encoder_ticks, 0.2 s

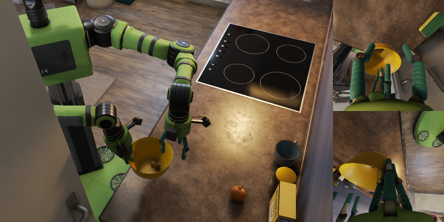R joints 92 -8 -99 68 -87 69 -75, 483 164 133, 10 20 -97, -46 -86 -22, 7. L joints 77 54 -63 86 82 -97 -43, 543 314 195, 11 -9 -99, 95 31 8, 70. Torso joints 837. Camera 1130 57 1095, -63 24 -74, 36 93 0
3098,1955,919,2824,1054,2837,1195,7,2922,2658,1330,3024,2983,943,1559,70,837

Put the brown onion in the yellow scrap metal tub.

3098,1956,919,2826,1054,2837,1196,0,2887,2704,1327,3006,2877,1053,1559,73,837
